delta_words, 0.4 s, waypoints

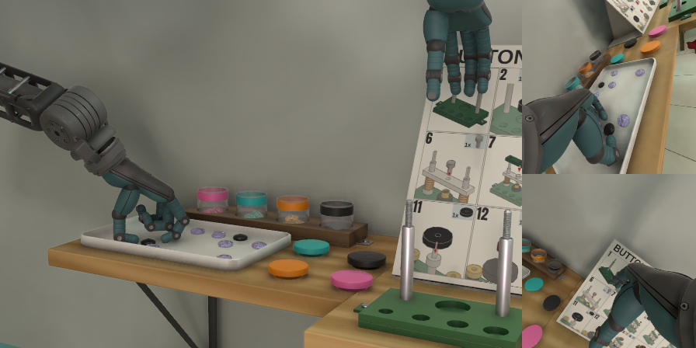R 228 61 957, 0 100 0, 49 0 87, 96, tips 15 -12 123, 21 106 124, 4 106 125, -13 107 122. L -168 311 1140, -1 100 0, -94 -1 -34, 19, tips 17 -23 106, 17 -71 108, 6 -43 74, -10 -40 66. Camera 312, 0 17 98, 100 0 0

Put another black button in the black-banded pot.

R right 0 L left 1 down 3 tipaway 0 close 8t501496500i501508500m500500500r500500500
